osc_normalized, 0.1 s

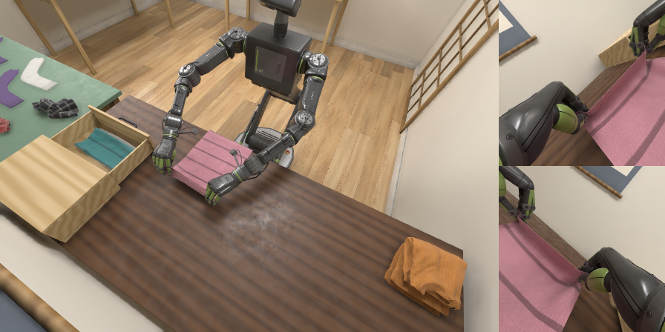R 774 -126 67, 53 22 -82, 76 31 57, 0, tips 12 50 123, 23 51 126, 2 54 127, -12 47 121, -28 49 110. L 788 92 73, 50 -27 -82, -72 39 -57, 0, tips 14 -41 121, 21 -47 125, 4 -45 125, -13 -46 122, -27 -48 109. Base. Camera 1072 392 886, -51 -24 -83, -49 87 5

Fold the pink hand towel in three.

[0.005, -0.001, 0.000, 0.003, -0.008, -0.001, 1.00, 0.000, 0.000, 0.000, 0.000, 0.000, 0.000, 0.000, 0.000, 0.000, 0.000, 0.000, 0.000, 0.000, 0.000, 0.000, 0.004, -0.001, 0.001, -0.006, -0.010, 0.001, 1.00, 0.000, 0.000, 0.000, 0.000, 0.000, 0.000, 0.000, 0.000, 0.000, 0.000, 0.000, 0.000, 0.000, 0.000, 0.000, 0.000, 0.000, 0.000]
